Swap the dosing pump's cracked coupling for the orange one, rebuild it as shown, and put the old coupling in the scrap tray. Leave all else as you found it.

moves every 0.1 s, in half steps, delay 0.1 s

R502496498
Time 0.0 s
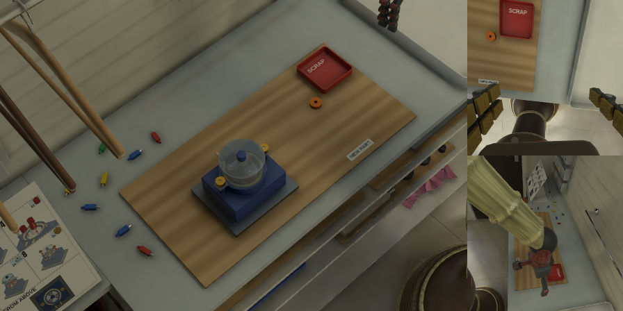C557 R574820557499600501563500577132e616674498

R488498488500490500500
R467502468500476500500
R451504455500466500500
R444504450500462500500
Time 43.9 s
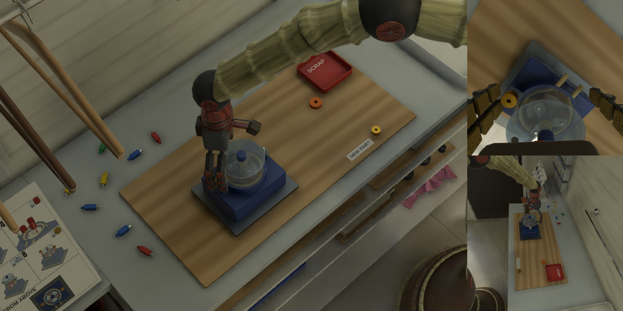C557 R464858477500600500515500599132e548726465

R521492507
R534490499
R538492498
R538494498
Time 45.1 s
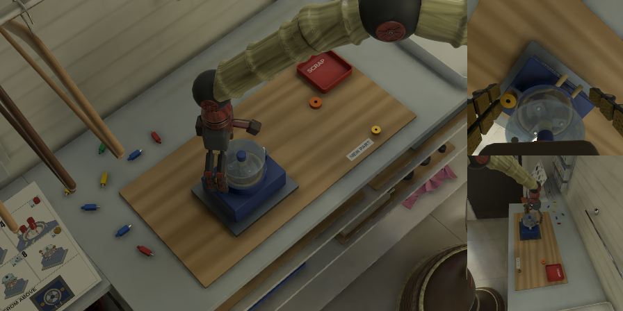C557 R464858477500600500515500599132e548726466

R521492507
R534490499
R538492498
R538494498
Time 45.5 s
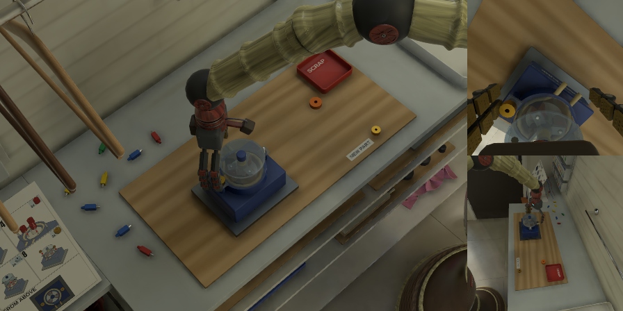C557 R464859478500600500516500599132e548725466

R536496497
R536496497
R523496495
R503496492
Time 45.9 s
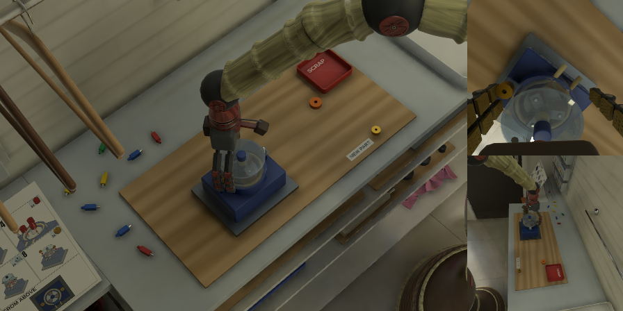C557 R471859477500600500516500599132e551720466

R462498500
R430498508
R447498512
R486498512
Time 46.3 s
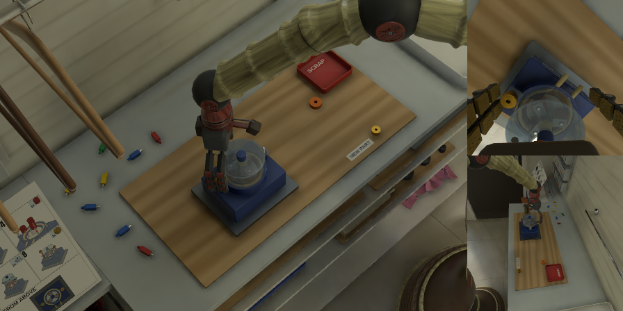C557 R464858477500600500515500599132e548726466

R507492507
hold
hold
hold
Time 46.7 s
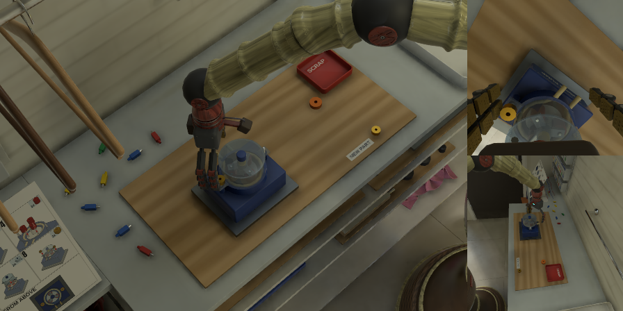C557 R462858478500600500515500599132e547727466

hold
hold
hold
R501488490500488500460
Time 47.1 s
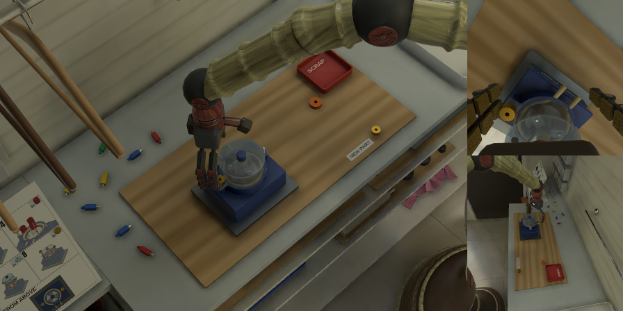C557 R462859479500600500515500599132e547727466

R496482476500476500460
R495478468500470500460
R497480468500470500500
R499478468500470500500
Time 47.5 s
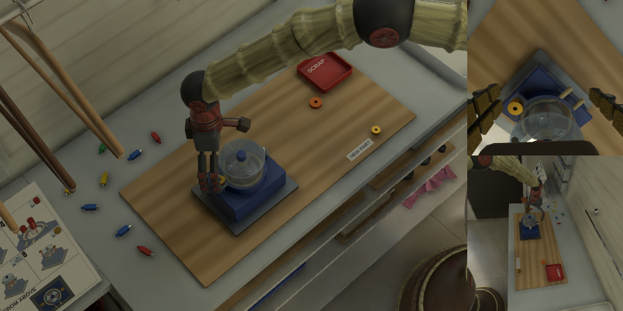C557 R461856475500600500501500600132e547726464

R500480470498470500460
R502484471498470500460
R506490471500470500460
R509494468500470500460
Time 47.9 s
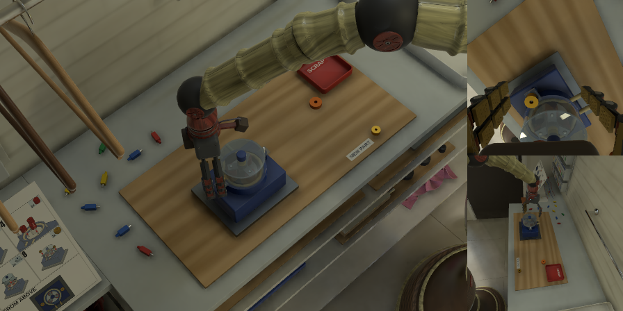C557 R460853468500600500478500598108e548724460

R512494472500474500460
R512494484500484500460
R512494498498494500460
R513498504498500500460
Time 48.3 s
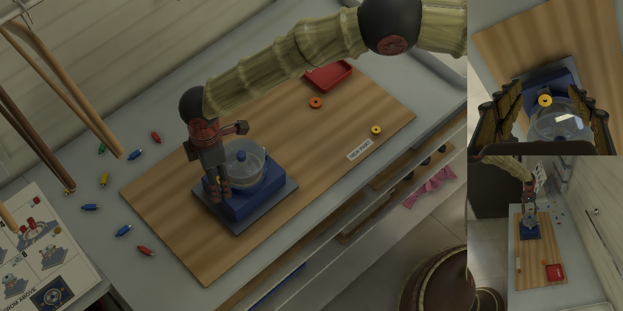C557 R462853463500600501461499592071e548722457

R511498506500500500460
R508496503500500500462
hold
hold
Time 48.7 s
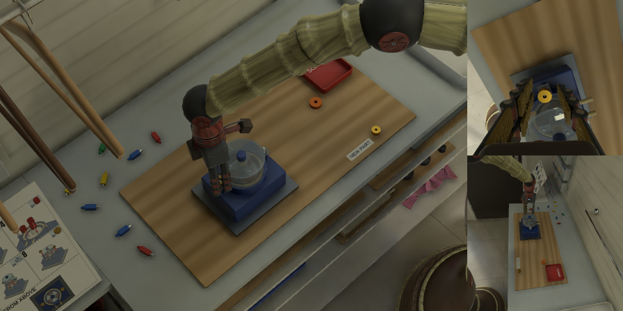C557 R463853464500600500461500592035e549721458

hold
hold
hold
hold
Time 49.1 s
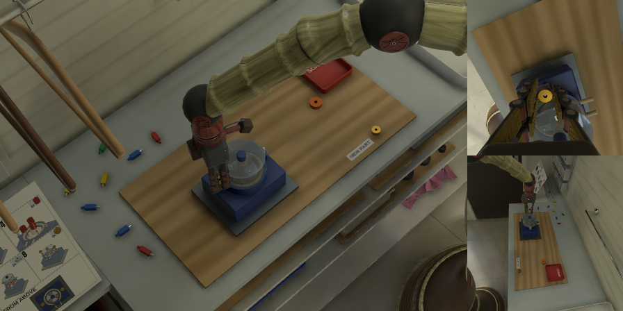C557 R464853463500600500461500592022e549721458

R502496500500500500490
R502494500
R502490500
R504486499
R504488499500500502500
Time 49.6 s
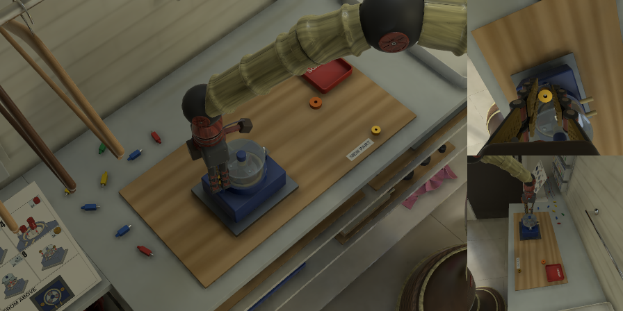C557 R463852463500600500461500592022e549721458

hold
Re484510500
hold
hold
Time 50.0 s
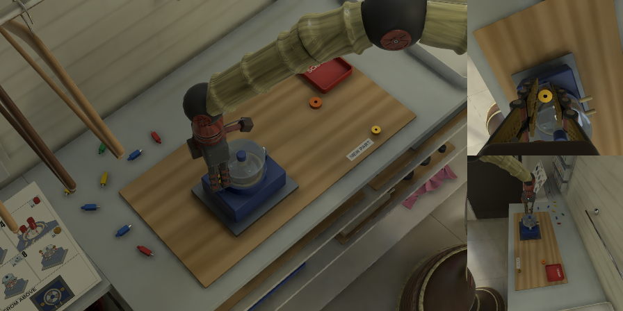C557 R464851463500600500461500592021e549720458

R502496502
hold
hold
R504476499
R504456499
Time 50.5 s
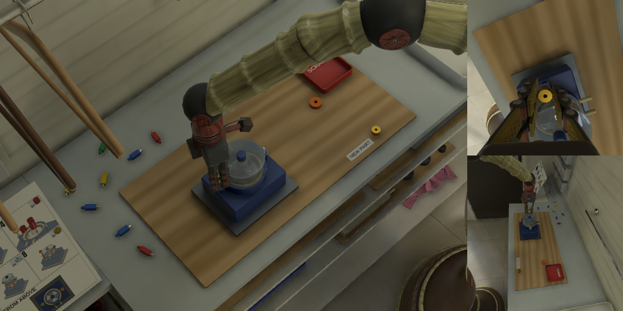C557 R463852463500600500461500592021e549720458

R508432503
R520424509
R547432527
R575454545
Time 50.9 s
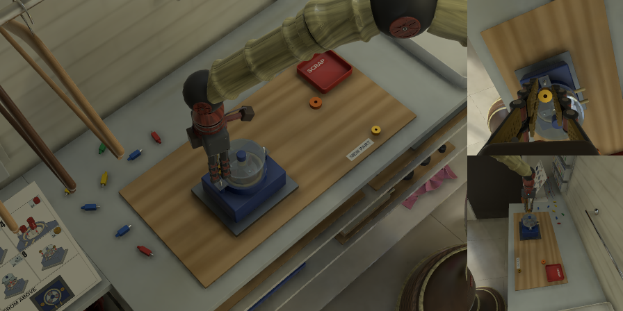C557 R465840464499600500461499592021e553711458

R591480557
R594496559
R595510557
R593516555
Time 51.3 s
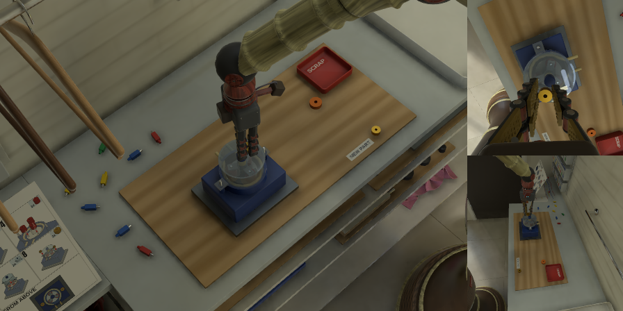C557 R482835475499600500461500592021e564699464

R593520555
R593522557
R593524555
R593526555
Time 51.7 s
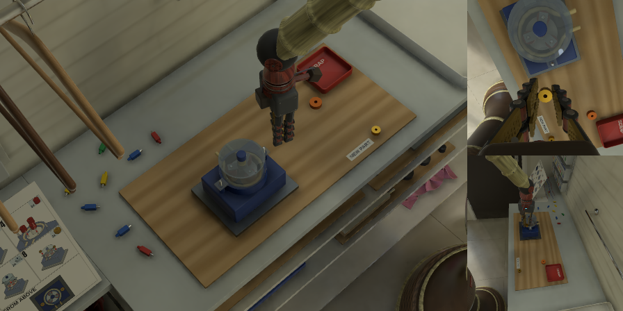C557 R502840487499600500461500592021e572693470

R593528553
R591532553
R591534553
R591534553
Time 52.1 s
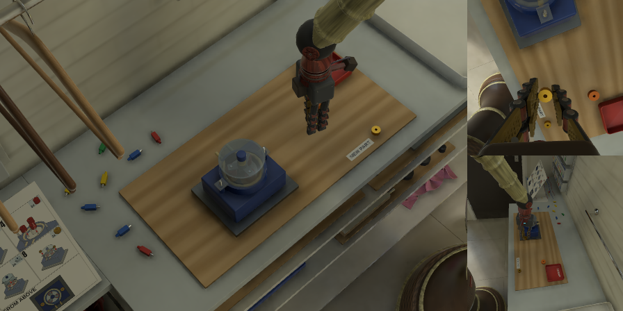C557 R521847498499600500461500592021e578691478

R589536554
R589538552
R589540552
R588542550
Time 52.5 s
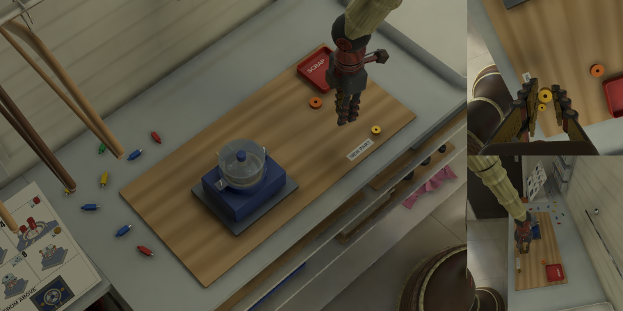C557 R540855510499600500461500592021e583693487

R584546550
R584550548
R575554545500500500500
R566556539
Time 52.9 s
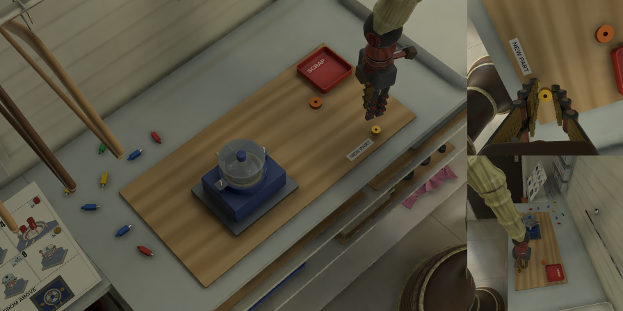C557 R558866521499600500461500592021e587699499

R542552524
R518544510
R502530502
R500518500
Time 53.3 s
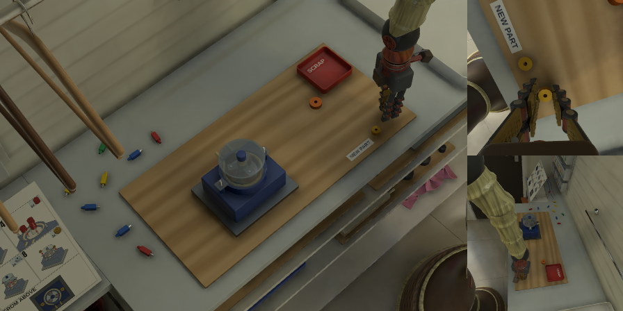C557 R567878526499600500461500592020e588708508

hold
hold
Re485502508
hold
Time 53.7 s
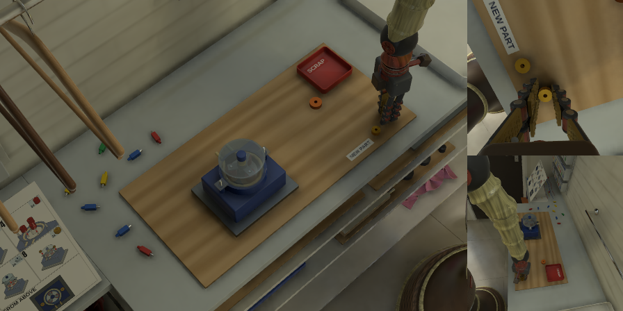C557 R567880526500600500461500592020e587710509

hold
R502498500500500500512
hold
hold
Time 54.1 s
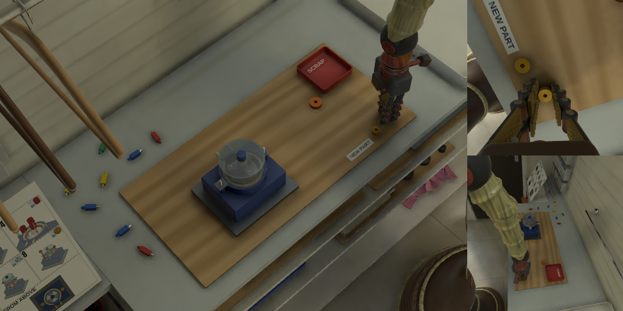C557 R567880526500600500461500592020e586710509

hold
hold
hold
hold
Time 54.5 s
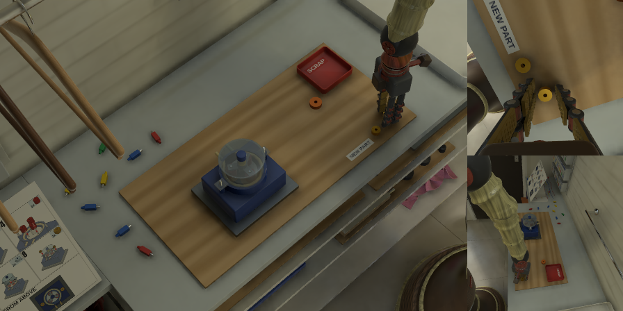C557 R567880526500600500461500592032e586710509

R502496500
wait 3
R493472495500498500500
R480446489
R456436474500494500500
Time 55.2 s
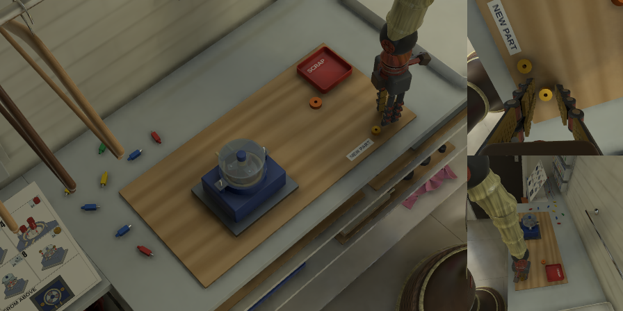C557 R565877526500600500460500592032e586708508

R435442457500492500500
R418446451500492500500
R416450452500492500500
R416452452498492500500
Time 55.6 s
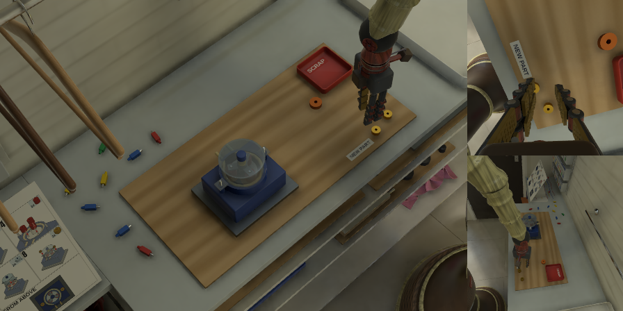C557 R551865517500600501456499590032e584699497

R418452452498490500500
R416452452498490500500
R416454450498492500500
R414456450498492502500
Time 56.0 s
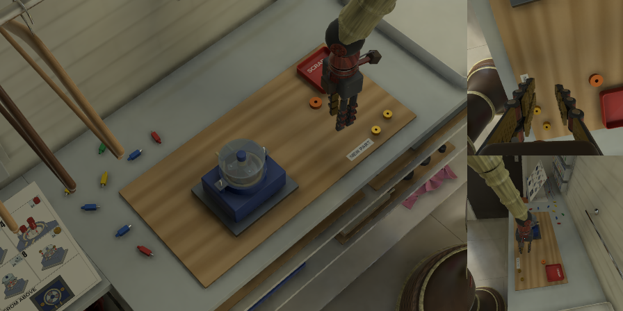C557 R533855507500600501449500586032e579695486

R414458450498492502500
R414458450498492500500
R416460450500490500500
R414460450500490502500
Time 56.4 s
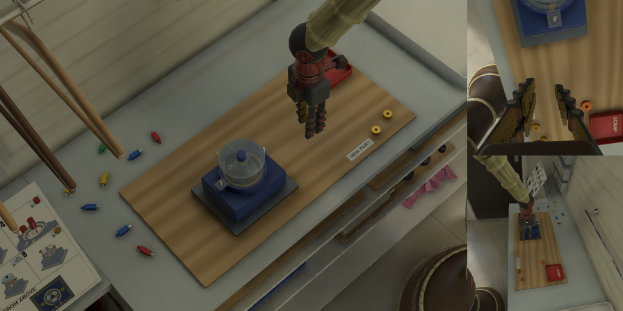C557 R514847496501600500444500583032e574694477

R414460450498492502500
R414464450498492500500
R414466450498490500500
R416472450500492502500
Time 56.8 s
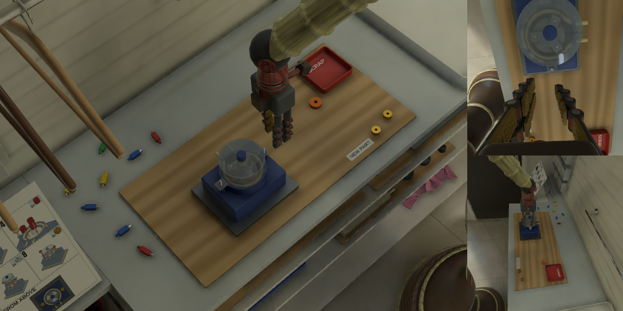C557 R494839485501600500439500579032e569696470

R420480453500492502500
R440496462498494502500
R460508476498496502500
R482508489
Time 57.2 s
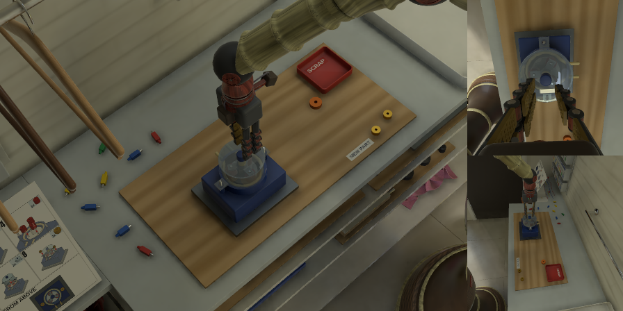C557 R479837476501600500435500576032e561702464

hold
hold
hold
hold
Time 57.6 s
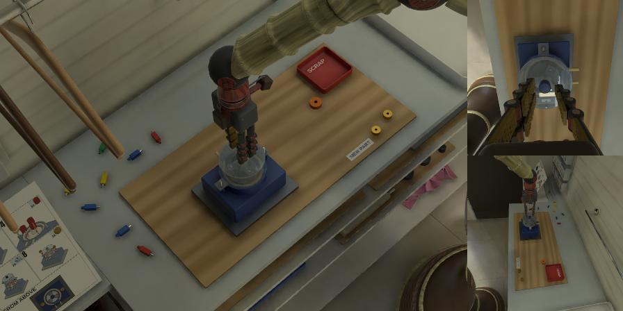C557 R477838475500600500435500576032e560704464

hold
R502506502
R504516501
R504522501
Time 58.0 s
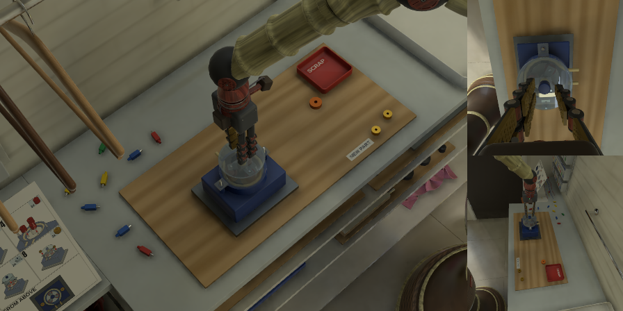C557 R477840475500600500435500576032e559704464

R504520499
R504510499
hold
hold
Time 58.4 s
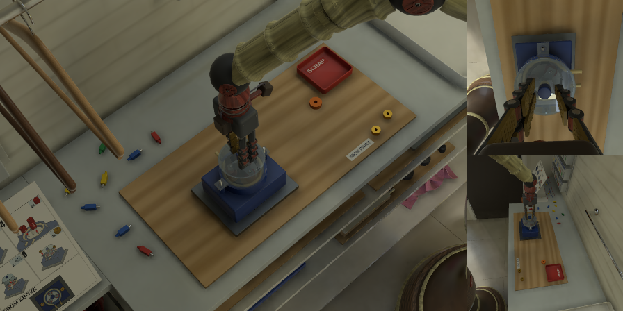C557 R477844475500600500435500576032e558707464

hold
R504498501500500500480
hold
hold
hold
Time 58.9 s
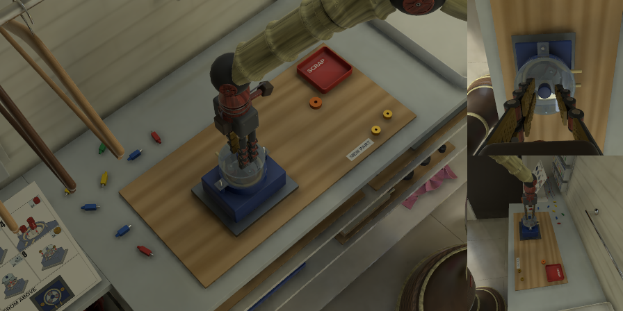C557 R477844475500600500435500576032e558707464

hold
hold
R502496500
hold
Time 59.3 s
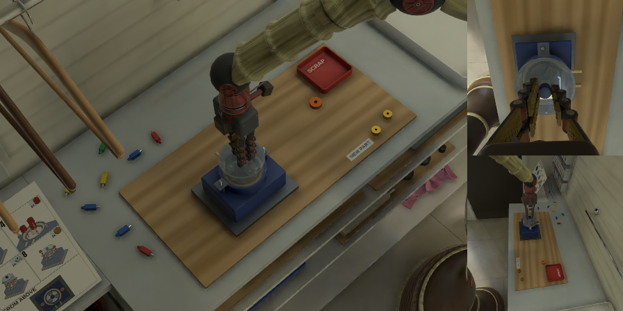C557 R477844475500600500435500576020e558707464

hold
R502496500500500500490
hold
hold
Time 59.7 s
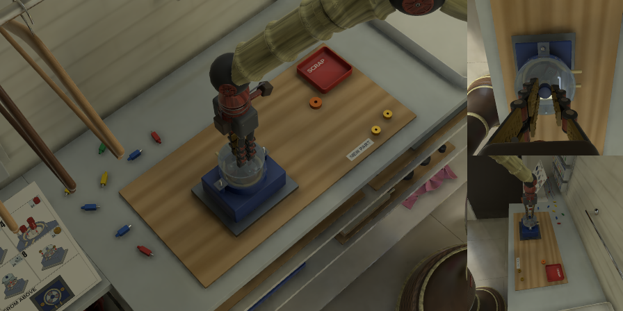C557 R477844475500600500435500576020e558707464

hold
hold
hold
hold
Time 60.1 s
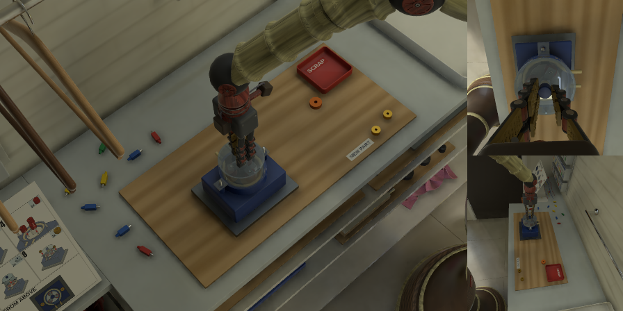C557 R477844475500600500434500576019e558707464

R504478501
R504462501
R502452500
R504456501
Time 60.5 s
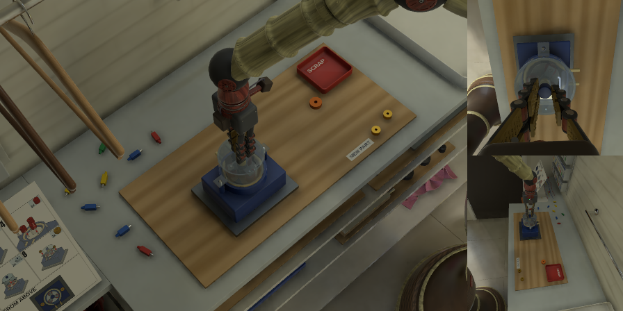C557 R477839475500600500434500576019e559705464

R509454505
R520456511
R545466528
R572478546
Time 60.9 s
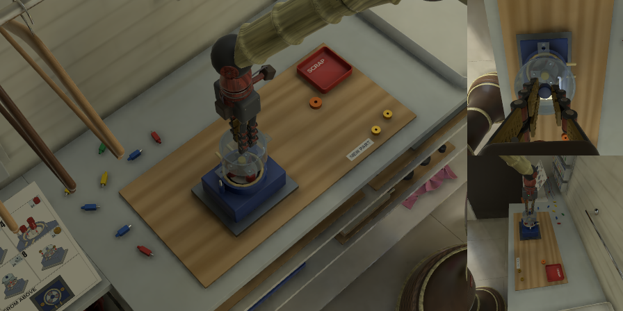C557 R480831477500600500434500576019e563699464

R587490556
R591498557500500500500
R591510555
R589516556
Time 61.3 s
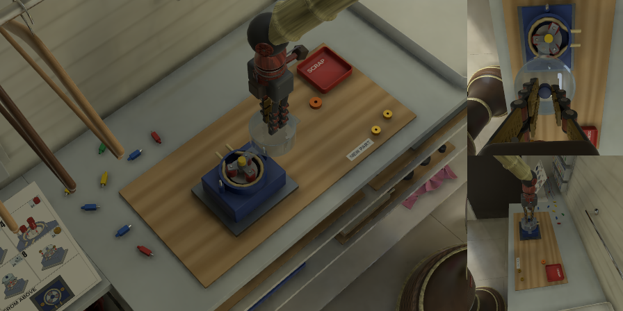C557 R498830488499600500434500576019e573691469

R587526556
R585532554
R580544551
R576554547
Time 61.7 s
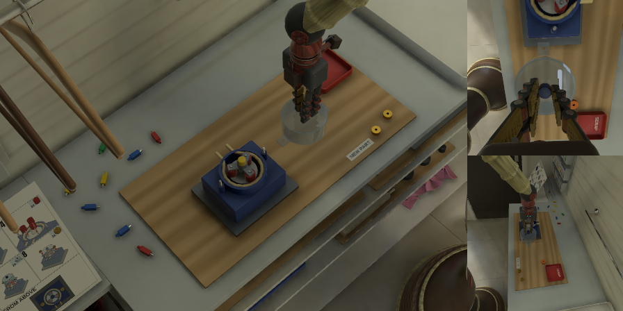C557 R516837500500600500435500576019e580688476

R567568541
R555580532
R538584523
R524584513
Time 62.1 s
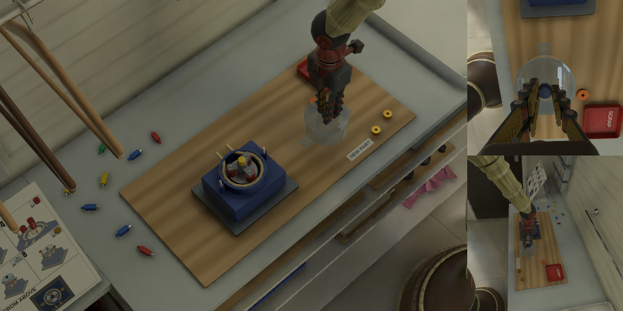C557 R528853508500600500435500576019e579693484

R511568506
R506550501
R502528500
R504516499
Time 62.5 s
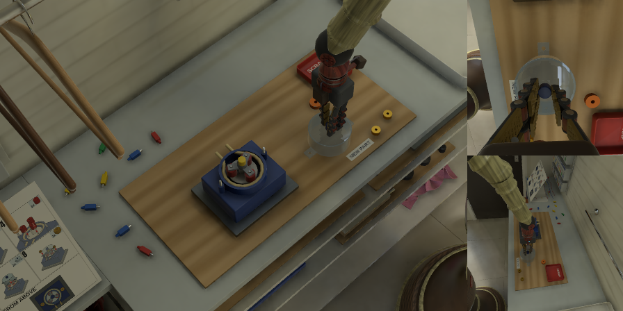C557 R530867509500600500435500576019e573704488

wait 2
R502496500
hold
R502498500500500500514
hold
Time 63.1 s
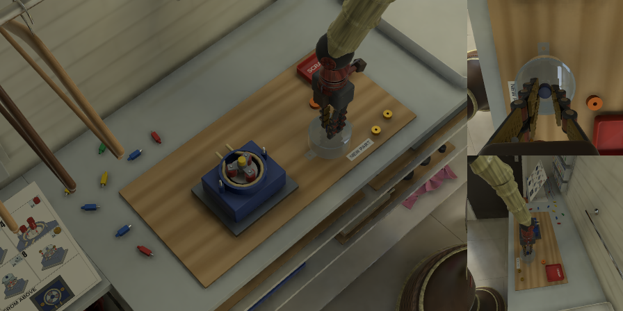C557 R530869509500600500435500576019e572706489

hold
hold
hold
hold
